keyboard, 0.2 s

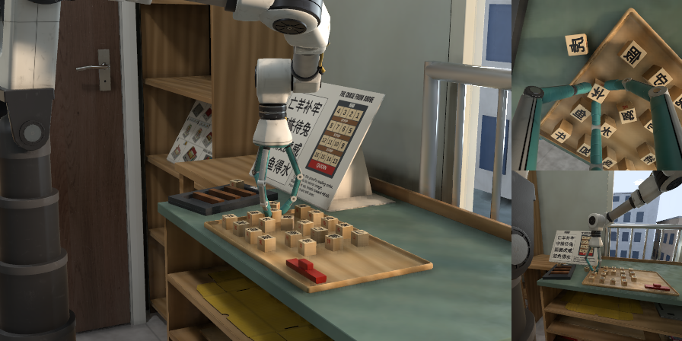R 36 457 1656, 0 100 0, 59 0 -81, 24, tips 0 -16 199, 18 9 200, -17 9 200. Base. Camera 1267, 0 22 98, 100 0 0

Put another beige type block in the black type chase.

> r14 x15
